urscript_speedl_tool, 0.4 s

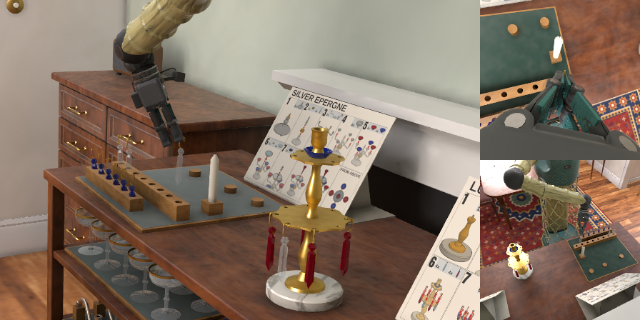R -131 455 1840, 42 91 2, 4 0 -100, 1. Base. Camera 657, 2 26 96, 100 -7 0

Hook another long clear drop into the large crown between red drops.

speedl(in_tool([0.110, 0.197, 0.058, -0.23, 0.00, 0.52]), a=5)
rq_move(255)
set_base([0.000, 0.000, 0.000])
